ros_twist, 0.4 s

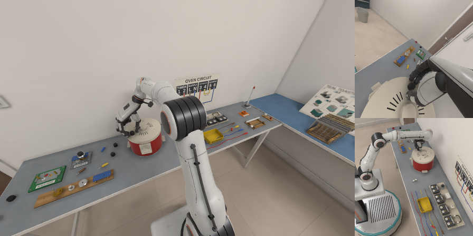R 607 181 174, -2 -1 -100, -12 99 0, 34, tips 21 39 177, 34 94 178, 9 93 178, -15 61 83, -32 59 75. Camera 22 124 682, 73 -30 -61, -38 -92 0

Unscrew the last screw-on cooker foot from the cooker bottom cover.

twist: {linear: {x: -0.005, y: 0.001, z: 0.001}, angular: {x: -0.01, y: 0.00, z: -1.39}}
gripper: {position: 0.033}
thumb: {thumb_x: 0.000, thumb_y: 0.000, thumb_z: 0.000}
index: {index_x: 0.000, index_y: 0.000, index_z: 0.000}
middle: {middle_x: 0.000, middle_y: 0.000, middle_z: 0.000}
ring: {ring_x: 0.000, ring_y: -0.004, ring_z: 0.016}
little: {little_x: 0.001, little_y: -0.002, little_z: 0.009}
